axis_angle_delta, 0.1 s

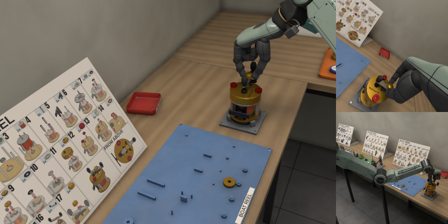R 817 -82 150, 1 1 -100, 86 51 1, 6, tips 19 38 149, 21 74 151, 9 53 76, -13 50 68. Base. Camera 185 474 635, 73 -33 -60, -47 -88 -8

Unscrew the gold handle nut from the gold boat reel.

position: 0.0 0.0 0.0; gripper: 0.0; thumb: 0.1 0.6 -0.2; index: 0.1 -0.6 -0.2; middle: 0.0 0.0 0.1; ring: -0.1 0.0 0.0
base: 0.0 0.0 0.0
